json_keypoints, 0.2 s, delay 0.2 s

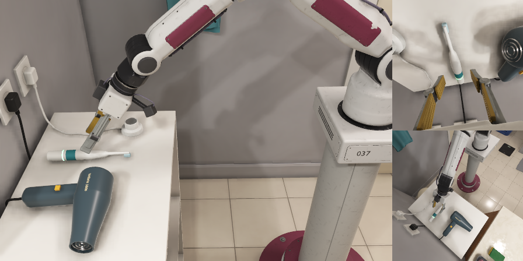R 126 -758 73, 2 -57 -82, 100 3 0, 64. Camera 919 -481 684, -80 0 -60, 1 100 -1
{"arm": {"points": [124.4, -689.7, 171.5, 84.4, -759.6, 73.1, 168.5, -756.8, 72.9]}}

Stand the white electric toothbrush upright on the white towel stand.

{"arm": {"points": [125.8, -725.6, 133.8, 91.7, -795.4, 35.5, 163.9, -793.0, 35.3]}}
